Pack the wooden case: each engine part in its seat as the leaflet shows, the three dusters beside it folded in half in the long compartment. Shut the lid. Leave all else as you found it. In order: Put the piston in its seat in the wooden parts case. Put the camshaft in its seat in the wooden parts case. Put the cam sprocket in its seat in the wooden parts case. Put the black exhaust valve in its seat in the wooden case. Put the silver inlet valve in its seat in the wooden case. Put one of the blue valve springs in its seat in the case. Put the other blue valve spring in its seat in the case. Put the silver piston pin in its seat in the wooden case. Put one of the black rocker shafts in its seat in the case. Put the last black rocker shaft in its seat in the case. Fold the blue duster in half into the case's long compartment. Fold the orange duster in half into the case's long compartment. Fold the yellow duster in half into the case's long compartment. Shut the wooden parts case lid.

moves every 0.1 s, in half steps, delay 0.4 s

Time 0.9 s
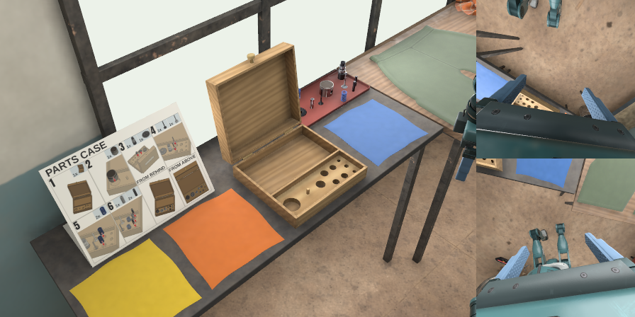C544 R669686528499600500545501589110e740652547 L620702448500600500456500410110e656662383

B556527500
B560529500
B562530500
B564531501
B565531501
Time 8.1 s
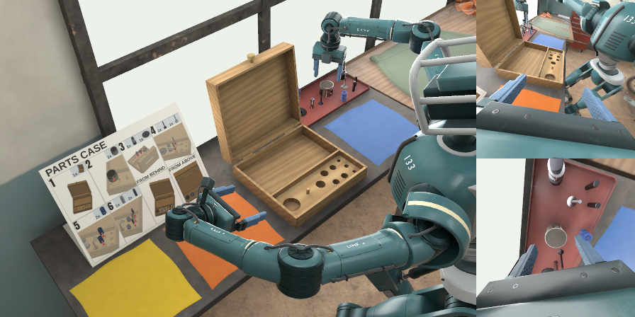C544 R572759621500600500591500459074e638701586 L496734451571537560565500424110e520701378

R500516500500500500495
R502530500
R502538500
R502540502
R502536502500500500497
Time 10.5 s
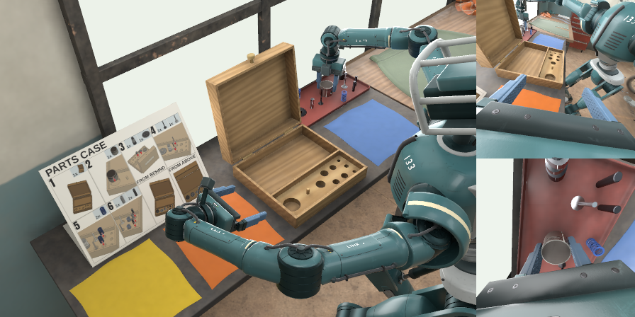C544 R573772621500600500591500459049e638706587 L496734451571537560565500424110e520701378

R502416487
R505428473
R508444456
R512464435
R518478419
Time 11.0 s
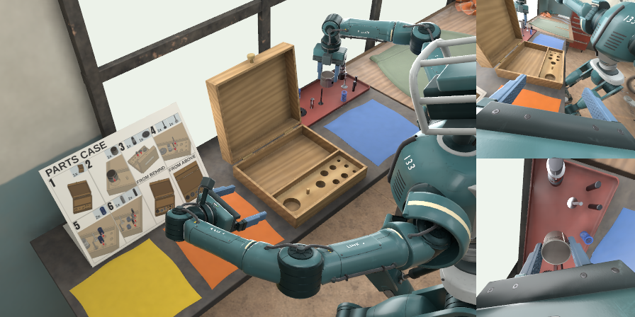C544 R573758621500600500591500459049e639702586 L496734451571537560565500424110e520701378

R522488409
R521490405
R519492405e530502497
R519494405e522498496
R521494403
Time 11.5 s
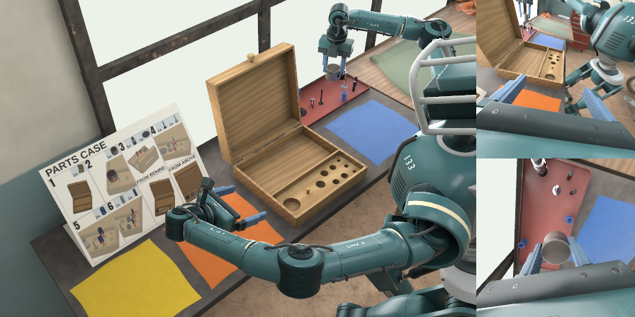C544 R575745608500600500591500459049e646700586 L496734451571537560565500424110e520701378

R521494403
R517494403
R513494404
R503496406
R491498408e467466496
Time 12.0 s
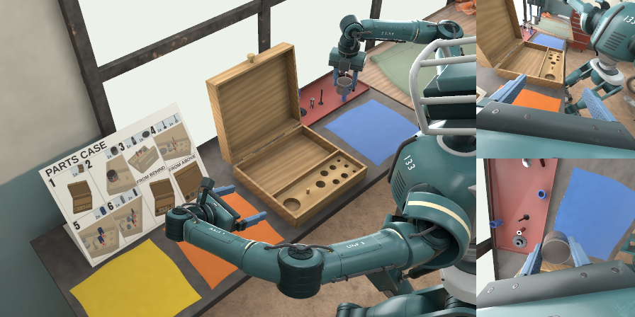C544 R580743583500600501591500459049e654701585 L496734451571537560565500424110e520701378

R480502410e452456494
R470504412e439452491
R458506416
R448508418
R442508417
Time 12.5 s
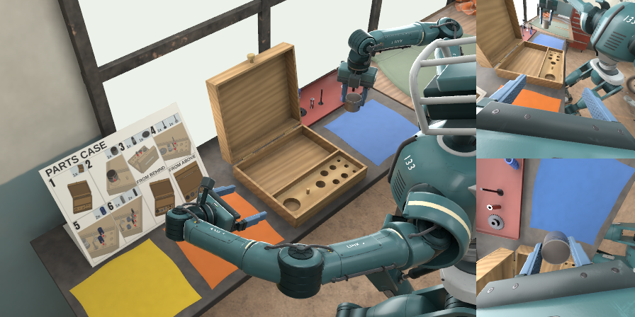C544 R582742558500600500591500459049e651698584 L496734451571537560565500424110e520701378

R442510417
R441510419e405462458
R441510419
R440508417
R440508417
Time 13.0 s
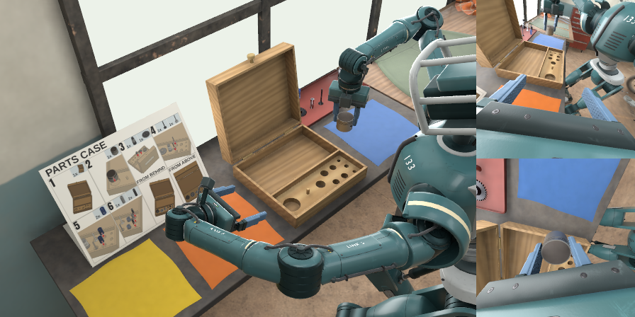C544 R571743536500600500591500459049e631686580 L496734451571537560565500424110e520701378

R441508419
R443510419e421490435
R443510419e426492430
R443510419
R441510419
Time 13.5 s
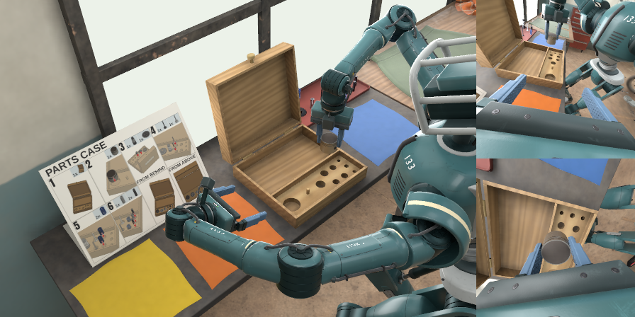C544 R556745515500600500591500459049e607678568 L496734451571538560565500424110e520701378

R441512421
R445520431
R449530444
R458534461
R469530473
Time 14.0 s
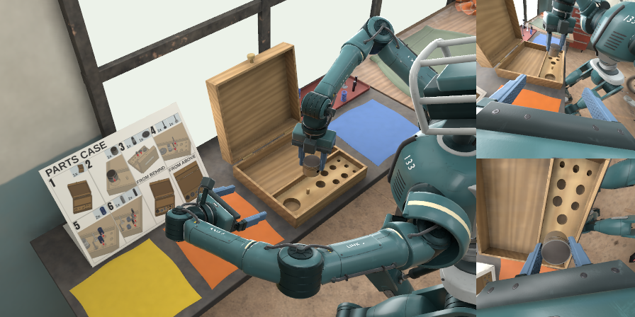C544 R542748496500600500591500459049e587678550 L496734451571537560565500424110e520701378

R481518485
R491508494
hold
R498500500
hold
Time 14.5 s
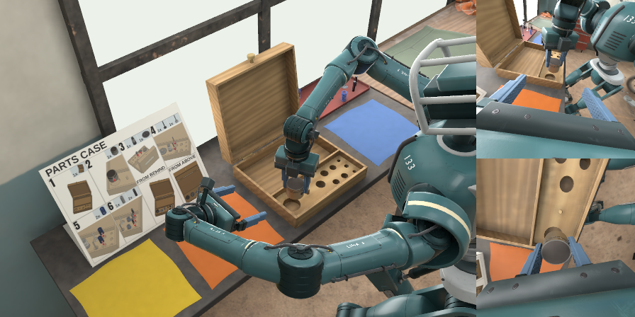C544 R529754481500600500591500458049e576684537 L496734451571537560565500424110e520701378

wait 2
R500502500
R500508500
R500516502
R499524504
R499528504
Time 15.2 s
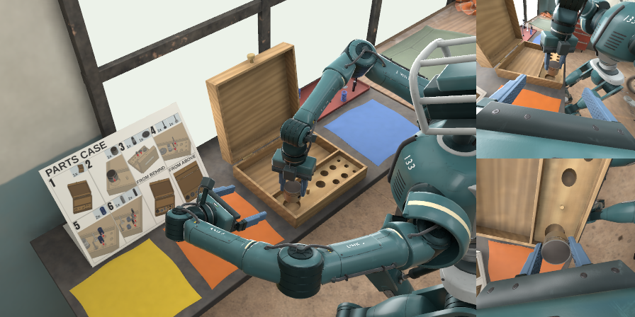C544 R527756480500600500591500459049e575685536 L496734451571537560565500424110e520701378

R498530502e495508497
R500526500
R500518500
R500510500
R500504500
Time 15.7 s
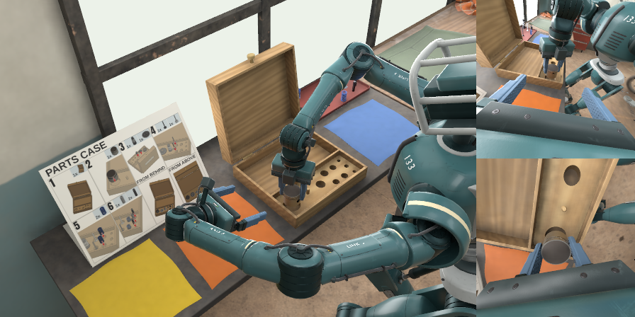C544 R527762481500600500591500458049e574687536 L496734451571537560565500424110e520701378

hold
hold
hold
hold
R498500502
R498502502
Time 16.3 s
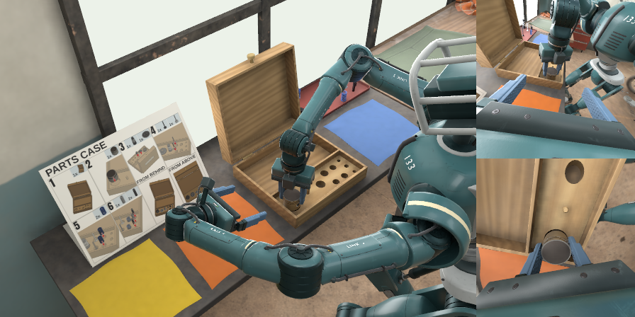C544 R527765481500600500591500459049e573689535 L496734451571537560565500424110e520701378

R500504500
R500504500
R500504500
R500504500
R500506500
R500508500
R500506500
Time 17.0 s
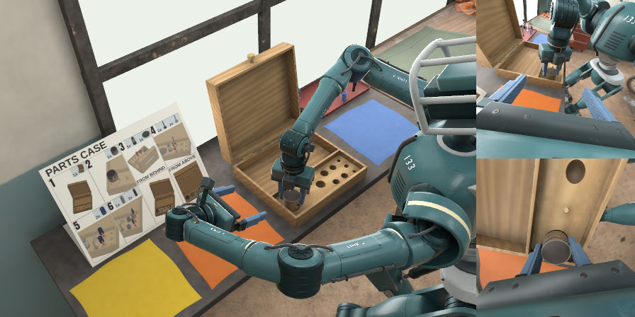C544 R527766481500600500591500459049e573689536 L496734451571537560565500424110e520701378

R500506500
R500506500
R500506500
R500506500
R500506500
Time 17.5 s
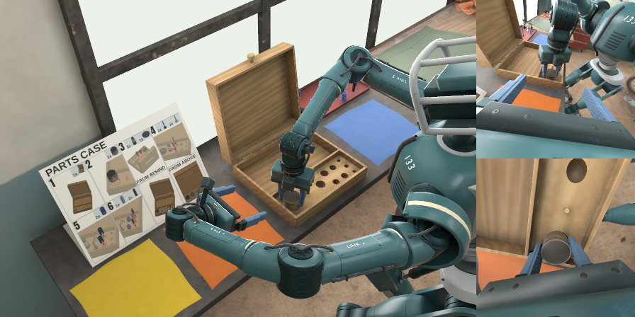C544 R527768481500600500591500459049e573690536 L496734451571537560565500424110e520701378

R500506500
R500504500
R500504500
R500504500
R500504500
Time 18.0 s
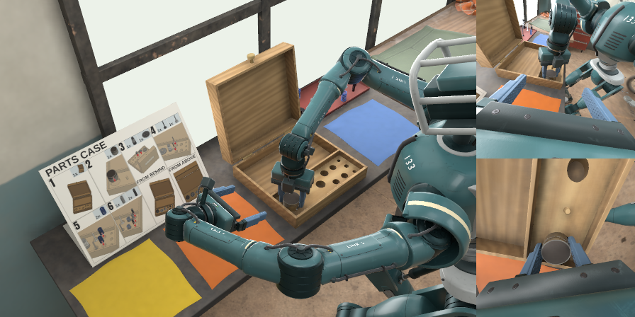C544 R527769481500600500591500459049e572691535 L496734451571537560565500424110e520701378

R500504498
R500506498
R500500500
hold
hold
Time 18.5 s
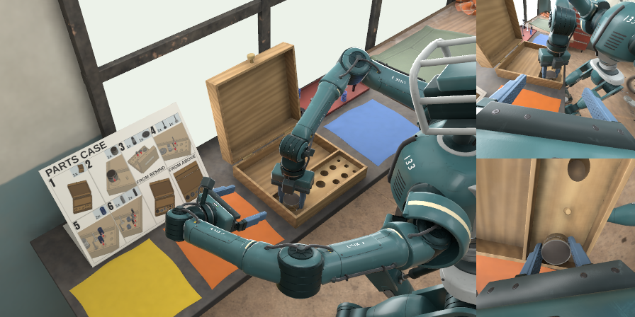C544 R527770481500600500591500459049e572691535 L496734451571537560565500424110e520701378

hold
hold
hold
R502500500500500500510
R502500498500500500509
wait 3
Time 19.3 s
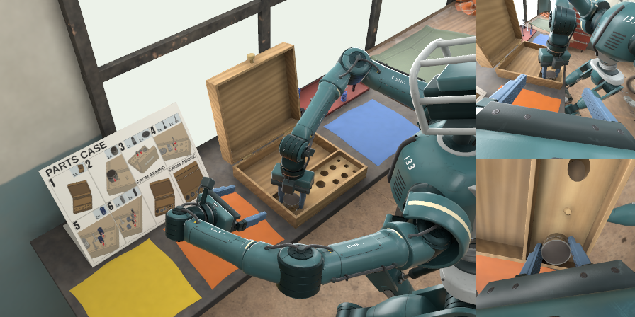C544 R527770481500600500591500459049e572691535 L496734451571537560565500424110e520701378

hold
R500490500
R500478500
R498456502
R501440504
R506430509
R516434519500498500500
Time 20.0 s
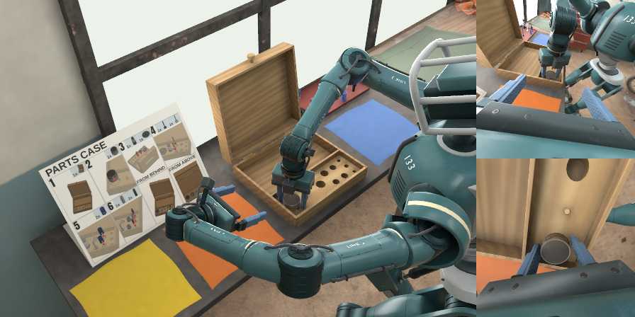C544 R527770481500600500591500459058e572691535 L496734451571537560565500424110e520701378

R531448537500494498500
R542464553502490498497
R551478566500488500500
R558484571500488500500e557482569
R560488574500488498500
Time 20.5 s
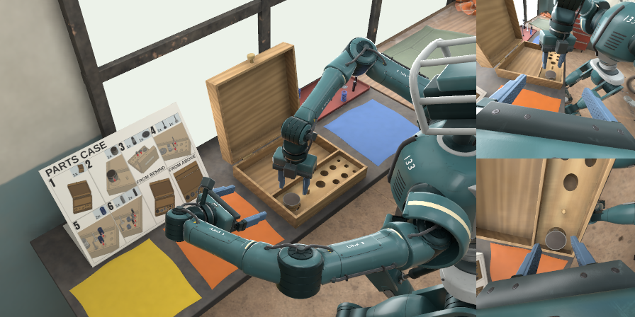C544 R529755483500600500591500459058e577684538 L496734450571537560565500424110e520701378

R558488573502488498500
R558488575502488498496
R558488575500488500495
R560488572500488500500e577504557
R560488572502488498500
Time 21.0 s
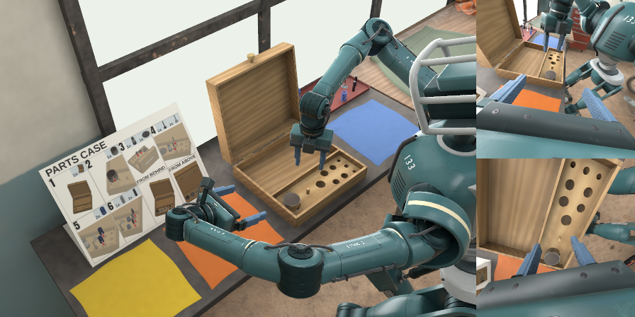C544 R542748499500600500595500469055e590679555 L496734451571537560565500424110e520701378

R558486573502488498500
R558488575500488498496
R556488575500488500500
R552488576502488500500e587528533
R547490577502490498500e582528526
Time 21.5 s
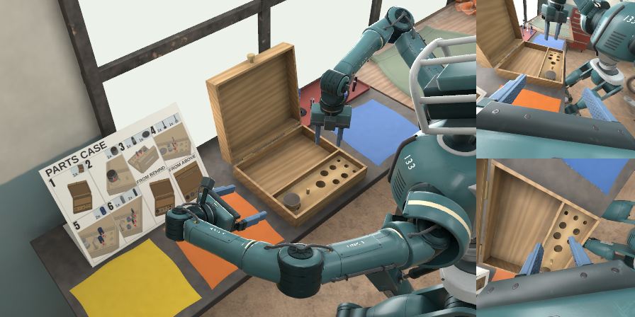C544 R556745517499600500598501478050e610681571 L496734451571537560565500424110e520701378

R539492580500490498500e577534521
R530496586500490498500
R522498589502492500500
R517500592502492500500
R513502593502492500500
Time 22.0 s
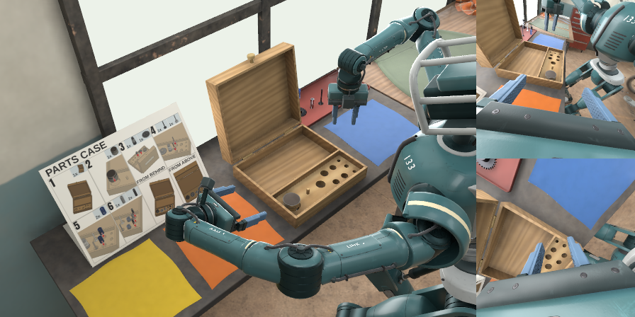C544 R572742538500600500599500490046e633688582 L496734450571537560565500424110e520701378

R509504594500492498500
R509502594500494500500
R509502594502494500500e524514500
R509502594502492500500e518508499
R509502596502492500500e512508500
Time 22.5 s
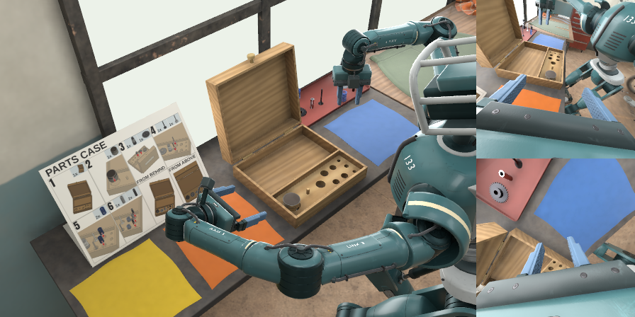C544 R578741559500600500600500498046e649699585 L496734450571537560565500424110e520701378

R509502596502492500500
R509502594502492500500
R509502594500492500500
R511502594500492500500
R509502594502492500500
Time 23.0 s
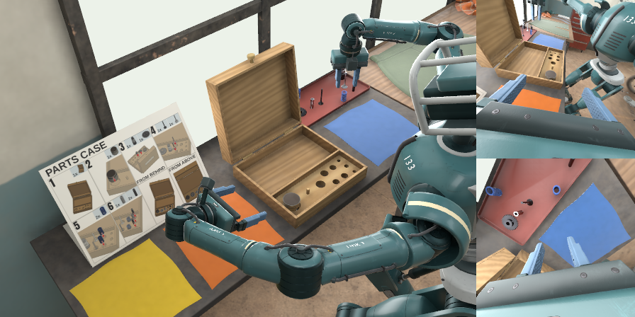C544 R582742587500600499600500505046e655703585 L496734450571537560565500424110e520701378

R509502594502494500500
R509502594502494502500e474484501
R509508592502492502500
R510514590502492500496
R513528581502496500500
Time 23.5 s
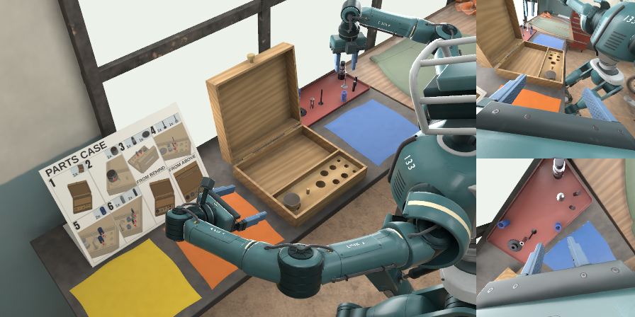C544 R585743612501600499599500512046e653704586 L496734451571537560565500424110e520701378

R513536569
R510534553
R507528537
R504518522
R500508510
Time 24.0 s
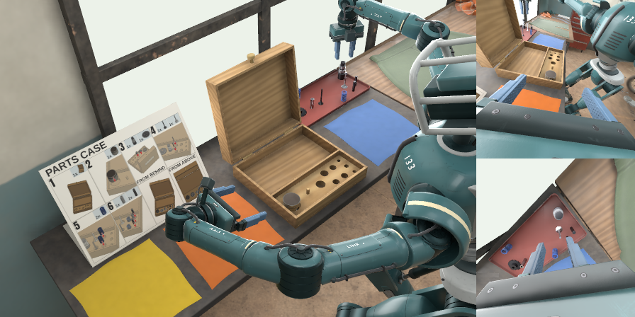C544 R588746635501600499598500518042e644702586 L496734451571537560565500424110e520701378

R499502504
hold
hold
R500504500500500500497
R498508502500500500493
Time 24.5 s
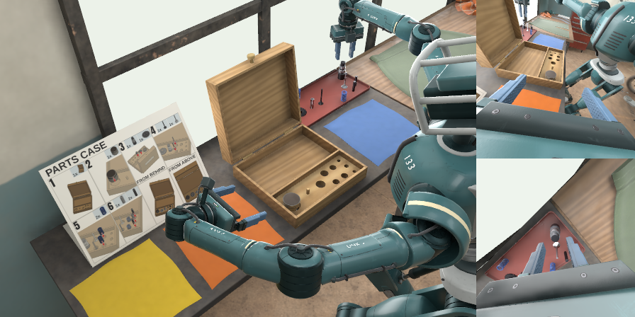C544 R591753644500600500598500518042e638704587 L496734451571537560565500424110e520701378

R499516504
R499524506500500500497
R499528504
R496530503
R498526502
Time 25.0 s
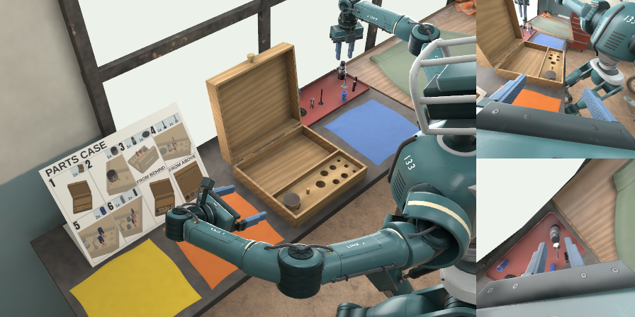C544 R591754644500600500598500518035e638704587 L496734450571537560565500424110e520701378

R500520502
R500510500
R500504500
R500502500
hold
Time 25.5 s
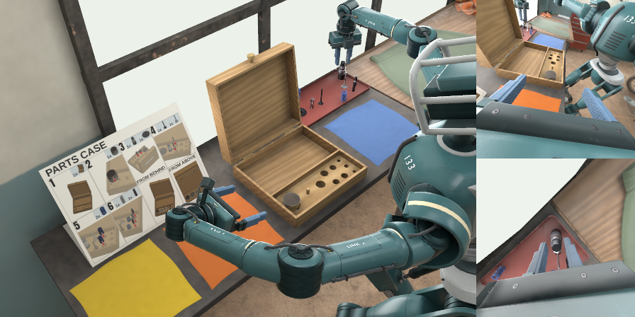C544 R590760645500600500598500518032e637707587 L496734451571537560565500424110e520701378

hold
hold
R500500500498500500476
hold
R500500500500500500500
hold
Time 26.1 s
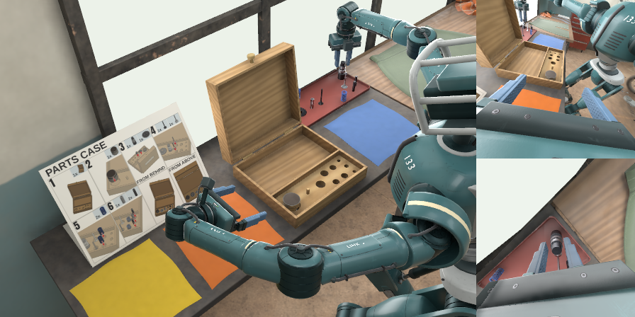C544 R590762645500600500598500518032e637707587 L496734451571537560565500424110e520701378

hold
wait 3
R500500500500500500510
R500500500500500500507
hold
hold
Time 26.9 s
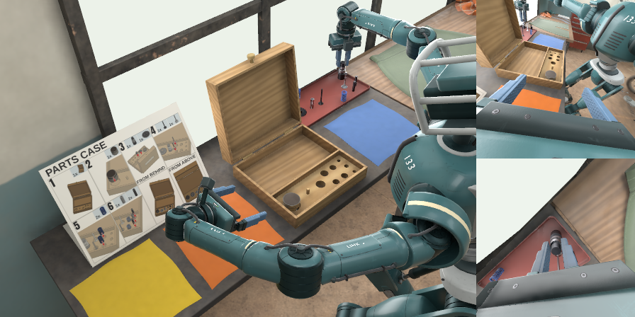C544 R590762645500600500598500518022e637707587 L496734451571537560565500424110e520701378

hold
hold
R502496498
R501492496
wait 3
R500500500500500500479
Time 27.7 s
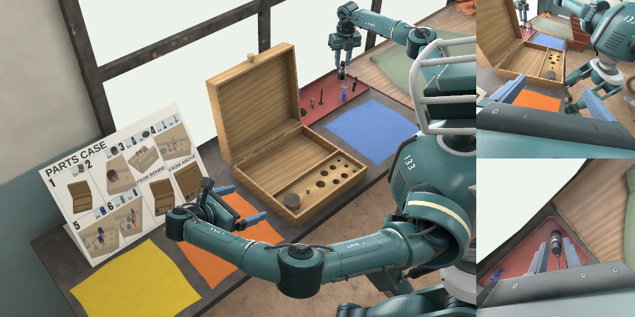C544 R590762645500600500598500518029e637707587 L496734451571537560565500424110e520701378

hold
hold
hold
hold
hold
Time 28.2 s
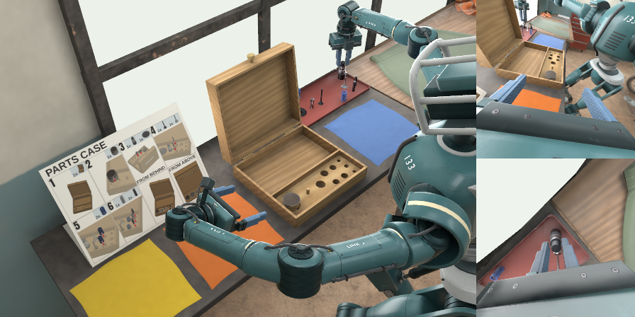C544 R590761645500600500598500518020e638707587 L496734451571537560565500424110e520701378

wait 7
R500490500
R500478500
R498456500
R500438498
R500422498
R499416494
R499424482
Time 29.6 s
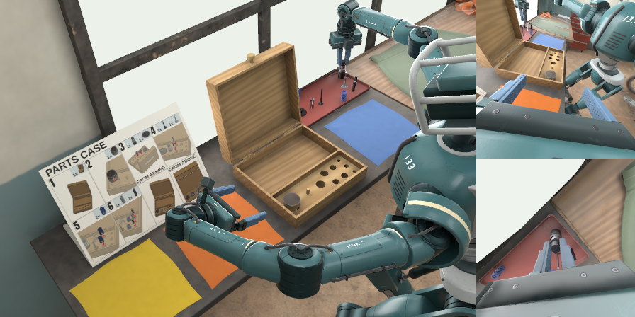C544 R590759645500600500598500518017e638706587 L496734451571537560565500424110e520701378

R500440467500498500500
R503460449500494500500
R502478431500492500500e561498499
R501490418500492500500e565506498
R500496411500492500500
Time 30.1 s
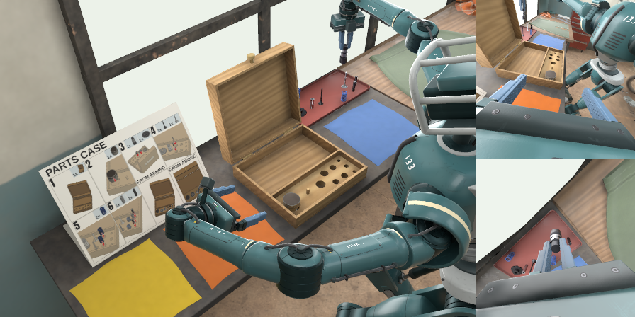C544 R590740643500600500598500518017e636700586 L496734451571537560565500424110e520701378

R500500409498492500500
R502502408498492500500
R501500406498492500500
R499500407498492500500
R499500407498492498500
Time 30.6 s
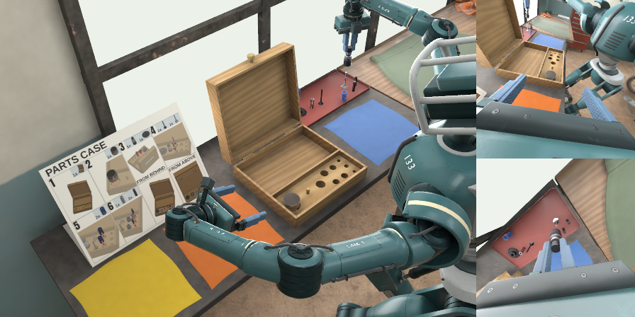C544 R590735625500600501597500524017e651700585 L496734451571537560565500424110e520701379

R502500408498490498500
R502500408498490500500
R499500407498492500500
R499500407498492500500
R499500407498492500500e498488498
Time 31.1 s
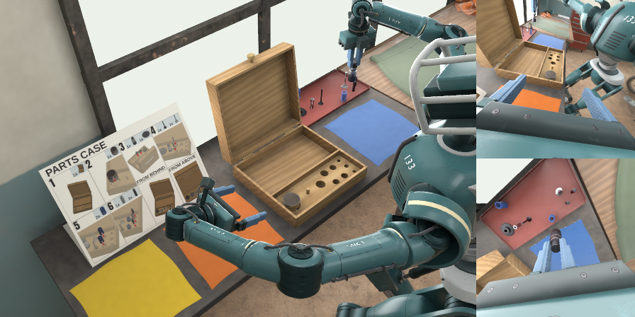C544 R590735603500600501595500531017e659705585 L496734451571537560565500424110e520701379

R498502409498492500500e491480498
R492502410498492498500
R482502412498490498500
R472502414498490500500
R462504415498490500500
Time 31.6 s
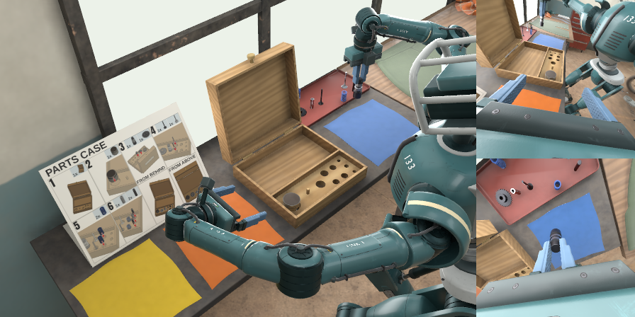C544 R590735577500600501592500539017e660705584 L496734451571537560565500424110e520701379

R455506419498492500500
R451506420498492500500e427448489
R451504420498490500500e424448483
R451504420500490500500e419452478
R451504420498490500500e416460473
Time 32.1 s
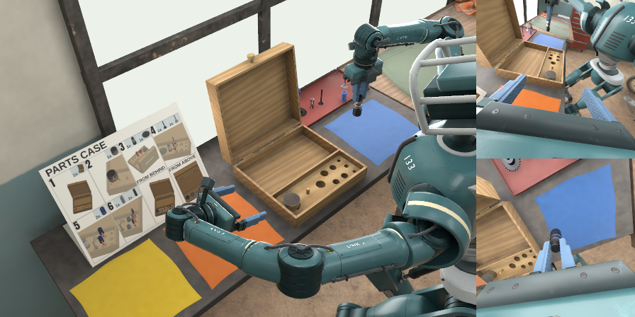C544 R585736554500600501589500547017e651697584 L496734451571537560565500424110e520701378

R451506420498490500500e415464469
R451506420498492500500e416468464
R449504420498492500500e415470457
R451504420498490500500e418476454
R451506420498490500500e420480450
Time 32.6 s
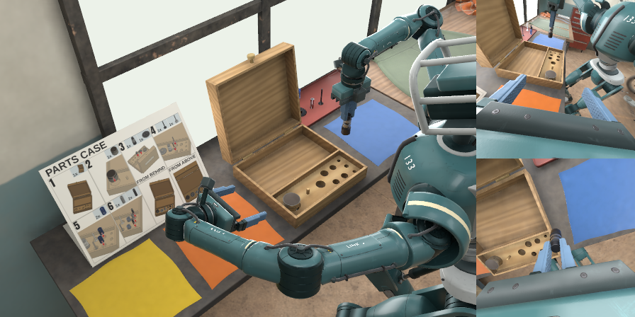C544 R572737534500600501584499554017e631684580 L496734451571537560565500424110e520701378

R451506420498490500500e423486447
R454512425498492500500e429492448
R462520436498492500500
R474538456
R486554478
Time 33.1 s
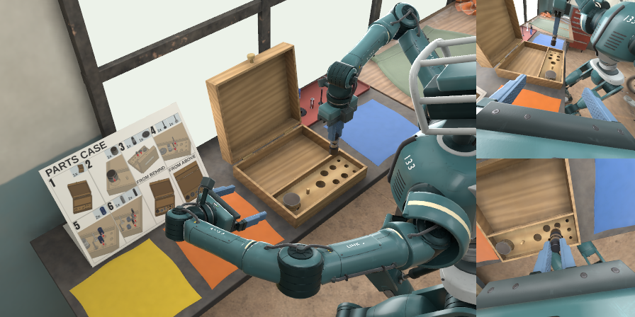C544 R559738513500600501579499561017e609677568 L496734451571538560565500424110e520701378

R495554493
R500544498
R502526500
R500512500
R500502500
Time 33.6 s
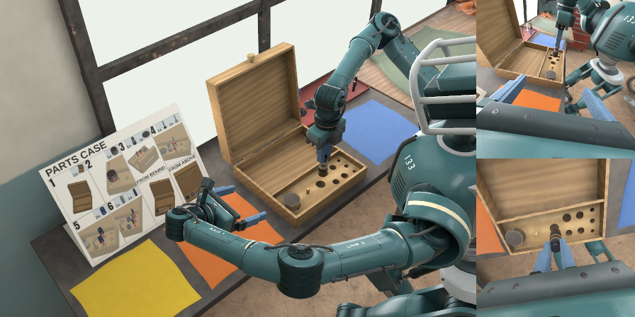C544 R551746500500600500576500565017e594678559 L496734450571537560565500424110e520701378

hold
hold
hold
hold
hold
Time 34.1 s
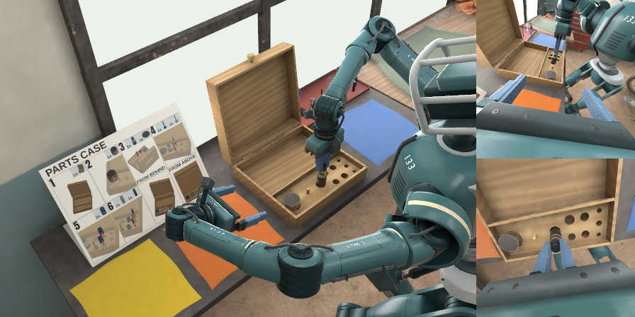C544 R551753499500600500576500565017e592681559 L496734451571537560565500424110e520701378

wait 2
R498500500
R498502500
R498504500
R498506500
R498506500
R500506500
R500504500
R502504500
R500504500
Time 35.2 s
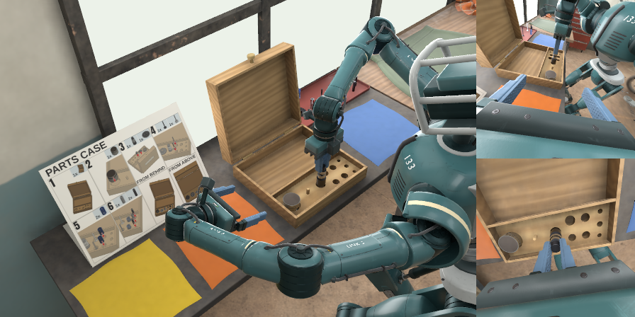C544 R550754499500600500576500565017e592682559 L496734451571537560565500424110e520701378

R500506500
R500506500e499496496
R502506500
R500504500
R500506500
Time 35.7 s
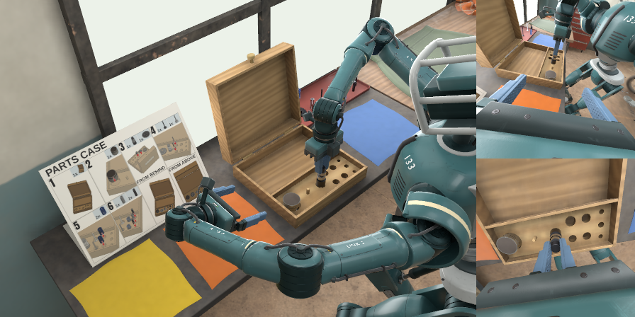C544 R550755499500600500576500565017e591682559 L496734451571537560565500424110e520701378

R500506500
R500506500
R500506500
R500506500
R500504500
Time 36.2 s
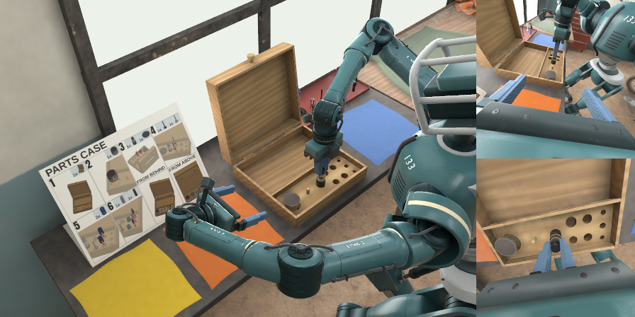C544 R550757500500600500576500565017e591682559 L496734451571537560565500424110e520701378

R500504500
hold
R502502500
R500502500
R500504500
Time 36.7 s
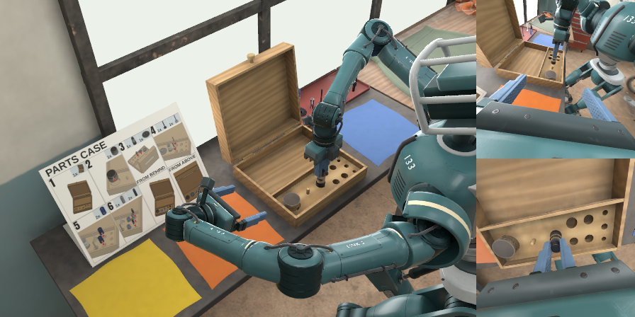C544 R550759500500600500576500565017e591683559 L496734451571537560565500424110e520701378

hold
R500498500
hold
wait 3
R500500500
R500500500500500500513
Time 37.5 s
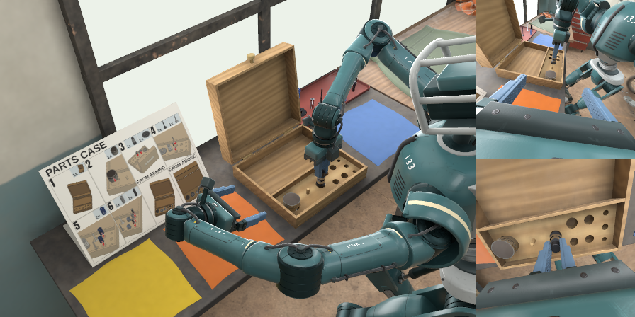C544 R550760500500600500576500565017e590683559 L496734451571537560565500424110e520701378

hold
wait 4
R500490500
R500478500
R500456500
R503442506
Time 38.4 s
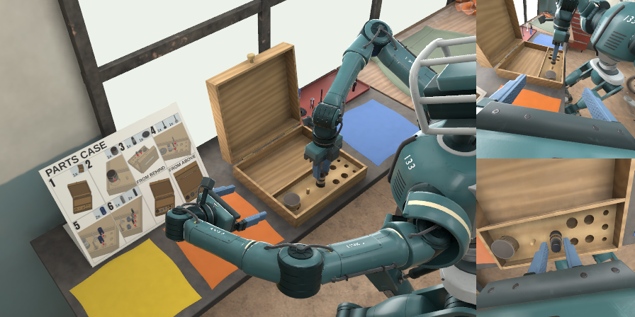C544 R550760500500600500576500565030e590683559 L496734451571537560565500424110e520701378

R513446524
R525460546
R535478569e564496547
R543490582502500500503
R546496587
